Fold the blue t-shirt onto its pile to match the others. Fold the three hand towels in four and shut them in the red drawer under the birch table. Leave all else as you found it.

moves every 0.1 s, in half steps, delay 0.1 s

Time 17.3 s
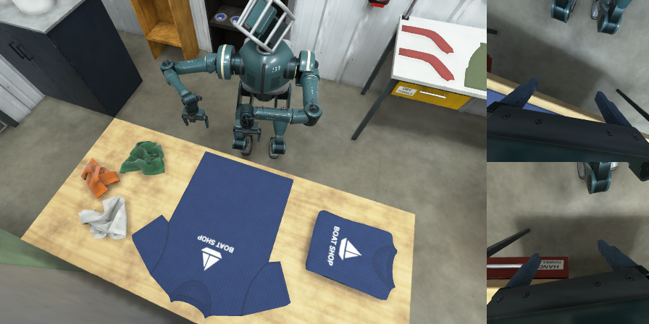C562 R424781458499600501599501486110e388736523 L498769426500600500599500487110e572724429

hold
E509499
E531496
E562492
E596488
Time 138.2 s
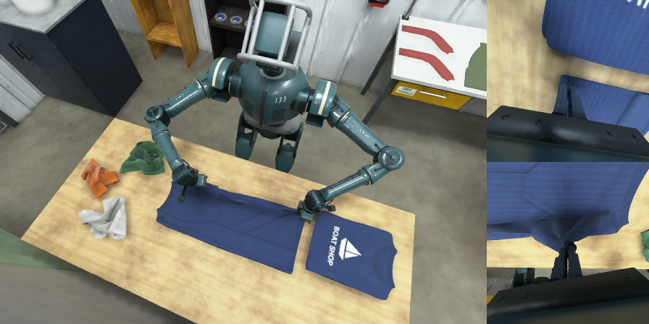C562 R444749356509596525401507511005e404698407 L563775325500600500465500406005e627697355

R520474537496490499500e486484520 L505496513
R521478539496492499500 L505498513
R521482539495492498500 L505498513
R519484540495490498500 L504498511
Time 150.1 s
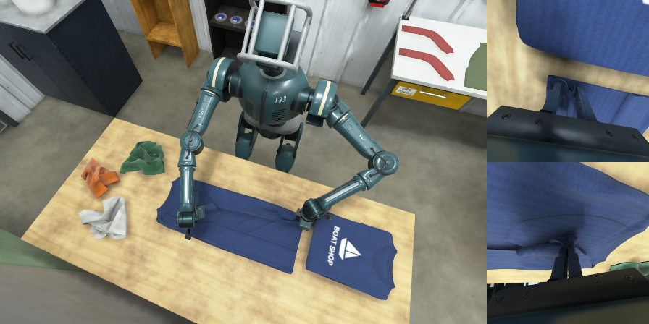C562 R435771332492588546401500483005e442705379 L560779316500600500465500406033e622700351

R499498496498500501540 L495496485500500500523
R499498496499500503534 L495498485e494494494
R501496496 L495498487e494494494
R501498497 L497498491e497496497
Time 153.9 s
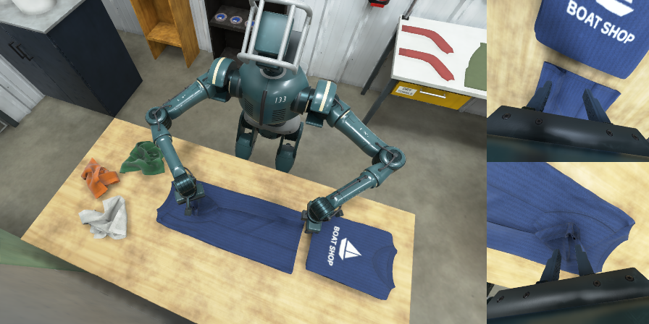C562 R438753335497600501407498464028e408693401 L561754309499600500482500402060e623692351

R497510520496464499495
R497510516496464499500
R497512514496464501494
R496512512496464501500
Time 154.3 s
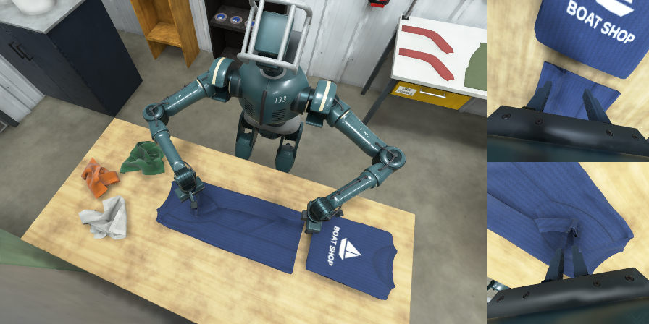C562 R437755339497600497420496440017e404694407 L561754309499600500482500402060e623692351

R497512510496464499497
R498512507496464499500
R500514506496464499500
R499514503498464501500
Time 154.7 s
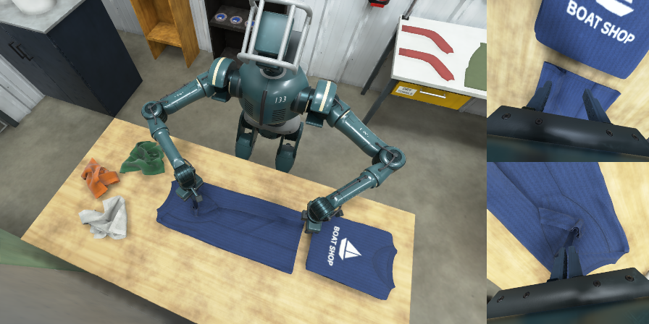C562 R437757341498600493439493421006e402695410 L561754309499600500482500402060e623692351

R498514501498464501500
R500516500497464503500
R500520500497464503500
R499524498497464503500
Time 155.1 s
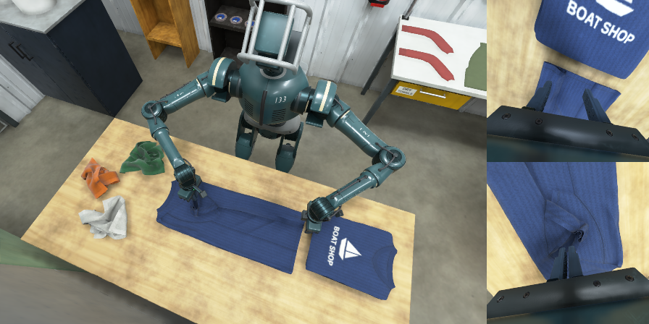C562 R436761341500600490462491408006e401696412 L561754309499600500482500402060e623692351

R497526499498464505500
R498528501498464505500
R500530500499466503500
R499534498499476503500
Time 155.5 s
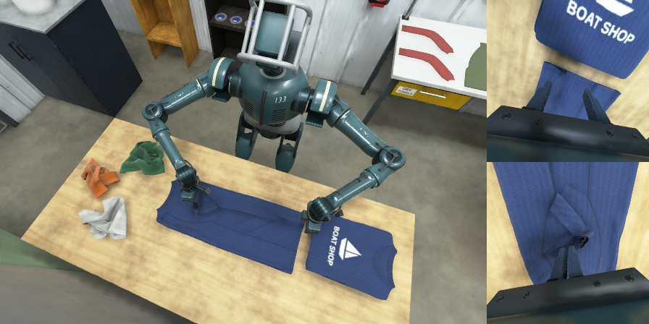C562 R436766341499599488488488401006e401698412 L561754309499600500482500402060e623692351

R499536498499488503500
R499536498500496500500
R501536497
R500530500e504506494
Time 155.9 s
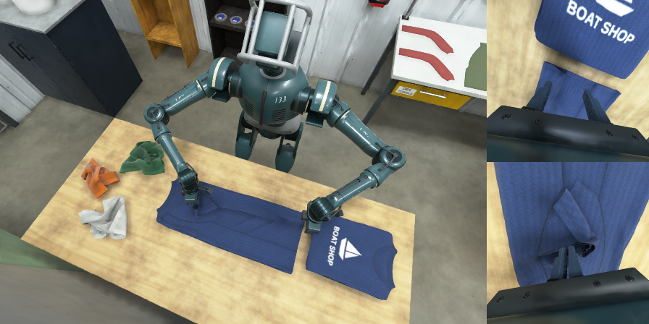C562 R436773341500599488500488401006e402701411 L561754309499600500482500402060e623692351

R500520500 Le497490497
R499508498
R500504500500500500497
hold
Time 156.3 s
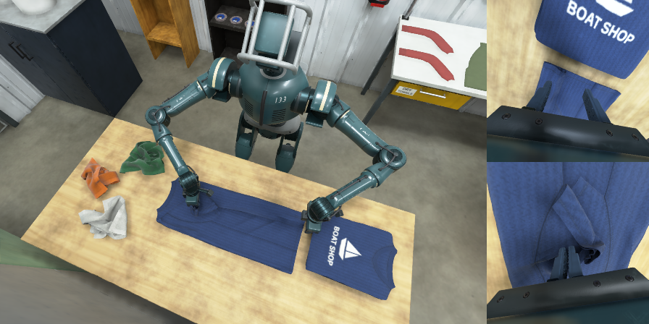C562 R436778340500599488500488401006e403702411 L561754309499600500482500402060e623690350

R500500500498500501507
hold
R500500500500500500500
hold
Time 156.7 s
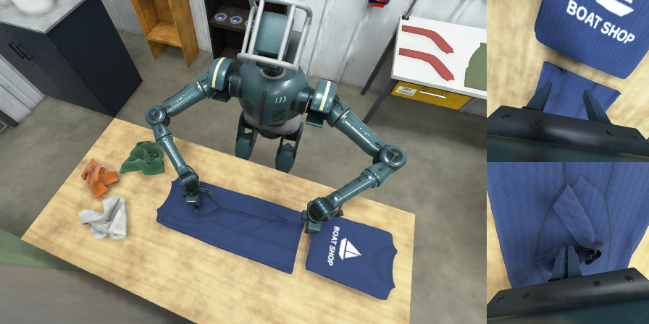C562 R436778340499599487500487401004e403702411 L561754309499600500482500402060e623690350

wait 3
R500502500
hold
R500502500
R500502500
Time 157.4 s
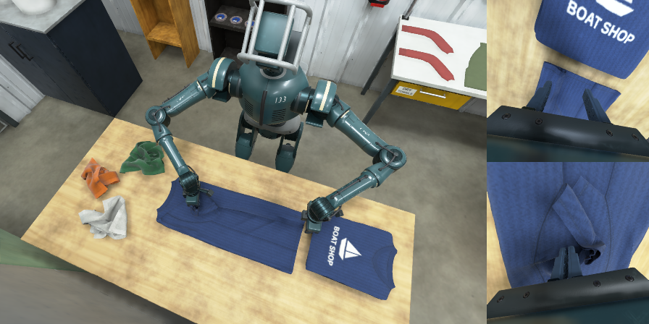C562 R436779340500599488500488401004e403702411 L561754309499600500482500402060e623690350

R500504500
R500504500
R500504500
hold
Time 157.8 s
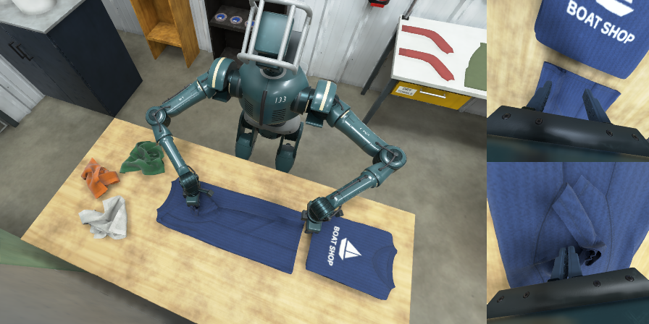C562 R436779340500599488500488401004e403703411 L561754309499600500482500402060e623690350

R500502500
R500504500
hold
hold
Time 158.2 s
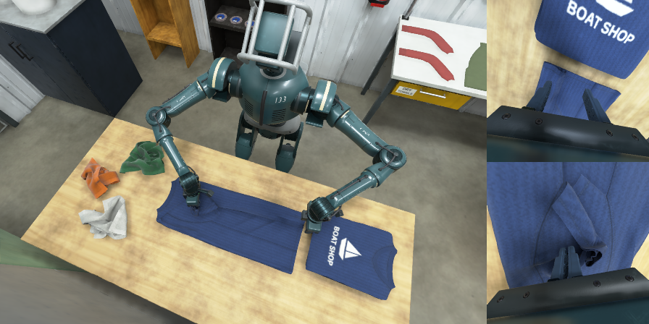C562 R436780340500599488500488401004e403703410 L561754309499600500482500402060e623690350

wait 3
R500502500
R500504500
R500504500
R500504500
R500504500
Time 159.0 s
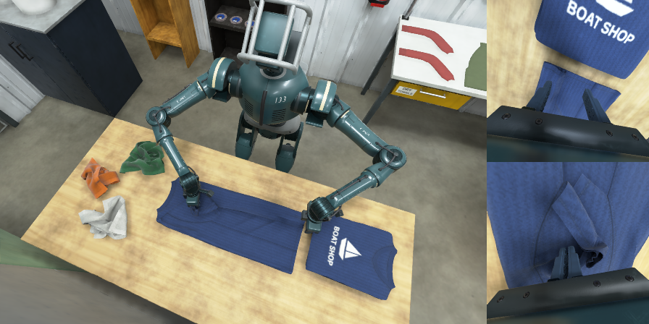C562 R436780340500599488500488401004e403703410 L561754309499600500482500402060e623690350

R500504500
hold
R500504500
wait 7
R499504498500500500512
R500504494
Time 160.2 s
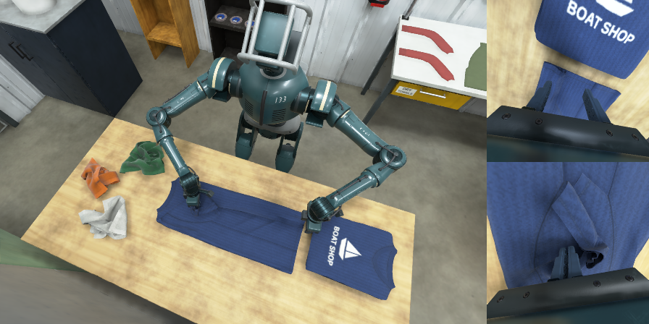C562 R436781340500599488500488401004e403704410 L561754309499600500482500402060e623690350

R500502489500500500524
R500504487
R498504488500500500518
R498504488
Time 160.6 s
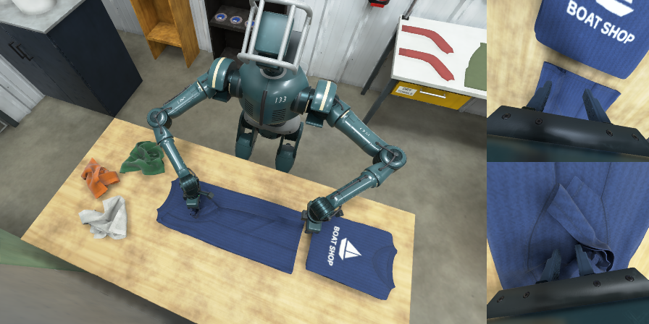C562 R436780338500599488500488401033e404704409 L561754309499600500482500402060e623690350

R498504488500500500515
R499504485
R497504486500500500516
R497504486
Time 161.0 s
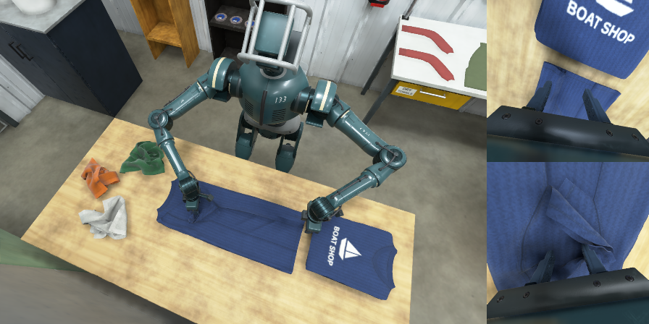C562 R436780335500599488500488401056e406704407 L561754310499600500482500402060e623690350

R500504487500500500516
R499504485
R497504486501500502515
R499504485
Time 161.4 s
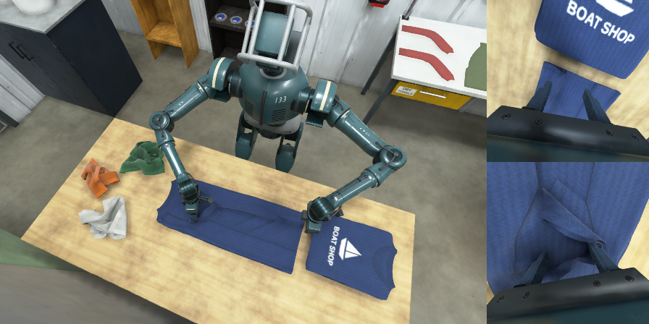C562 R436780332500599488499488401081e407704405 L561754310499600500482500402060e623690350

R499504485498500501515
R497504486
R498504488
R499504492
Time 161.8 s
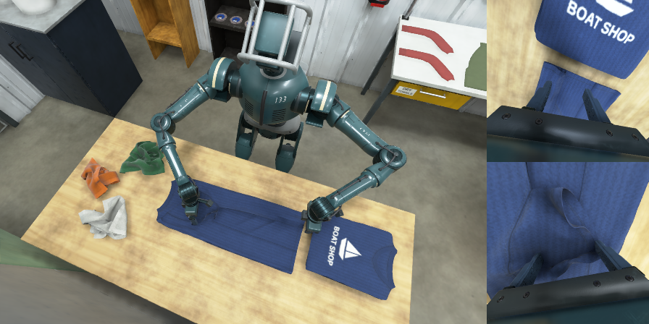C562 R436779329500599489499489401100e409704403 L561754310499600500482500402060e623690350

hold
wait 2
R499502496 L499500498
R499494498 L498500494500496500500
R499480498 L497498491502492499500
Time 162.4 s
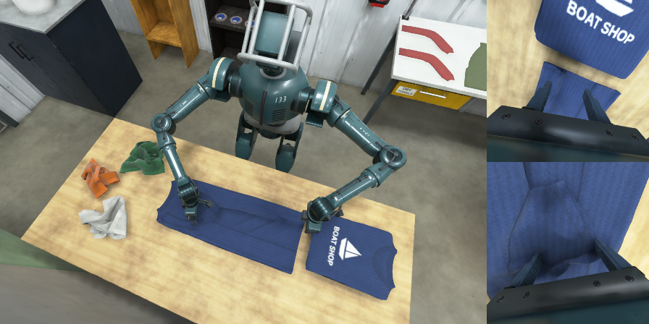C562 R436779329500599489499489401100e410704402 L561754309499600500483500402060e623690350

R499462498 L493496488502486499500
R499450498500500500497 L494494483500482500500
R500450500500496500500 L493494479500478500500
R502452499500490500491 L489496476498474501497
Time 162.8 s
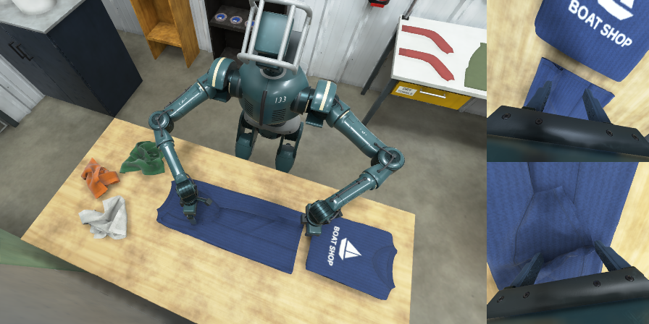C562 R436771329500599488500488401097e408701403 L559753306500600500494500400060e621690349

R509460501503482501500 L485498476498472501500
R518466504505474502492 L482500474498470501497
R531470508505470502500 L480500475496470501500
R539472509505470502492 L479500476497470503500
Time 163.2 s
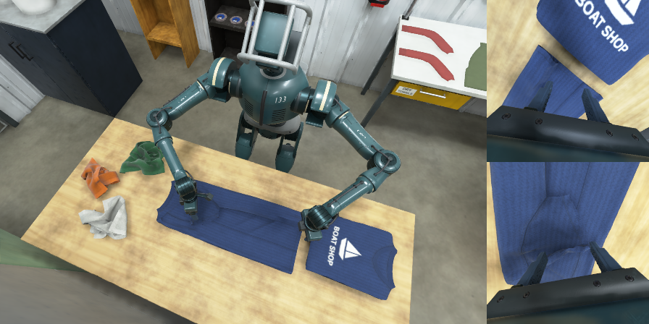C562 R439763329500600490515490402082e408697402 L556753301499600499515499401057e617691346

R548474510505470502500 L477500477497470503500
R557476509506470500492 L472500476497470503496
R559480511506470500500 L470500477496470501500
R562482514505470502492 L471500479497470503500
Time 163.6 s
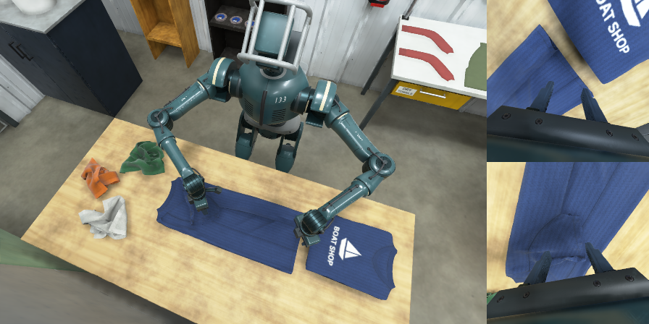C562 R449757331501600494536494407066e410694399 L551752296498600496536498407053e612691344

R566486512505470502500 L471500479497470503500
R565490510504470501493 L473500478497470503497
R565492509504470501500 L471500479496470501500
R559496511504470501500 L474500480496470501500
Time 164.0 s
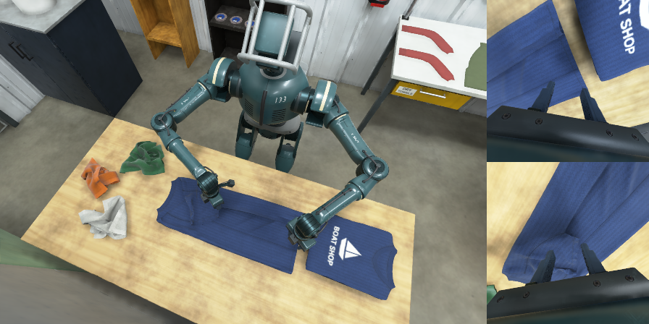C562 R463755334501600498556497417051e415693394 L545753291497600494556497417050e606692341

R558498509503474501500 L475500479497474503500
R560500506500476500500 L475500477498476505500
R561500504500476500500 L475500477498478505500e476494492
R563500503500476500500 L475500477498476505500
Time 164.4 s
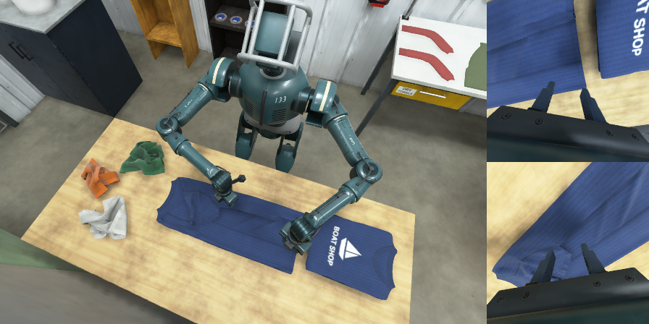C562 R476754335501600499571499430051e421693389 L539752287496600491571497430050e601693339

R563500503500478500500 L475500479497478503500
R565500502500478500500 L475500479497478503500
R565500502500478500500 L475500479498478505500
R566500502500478500500 L475500479498476505500
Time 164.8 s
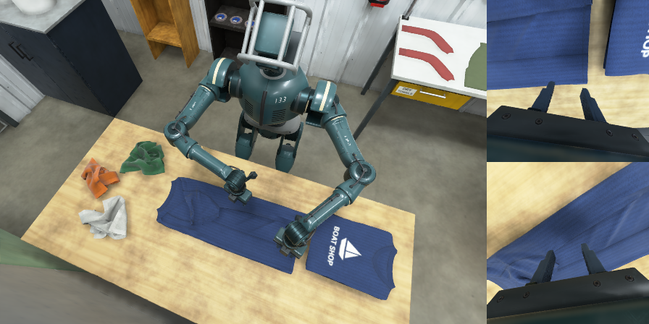C562 R489754336501600499582499443051e429693383 L534753282495599488582497443050e595692337

R568500501500476500500 L477500478497476503500
R568500501500478500500 L475500479497478503500
R562500501500480500500 L478500480497480503500
R555500499500482500500 L481500483497484503500
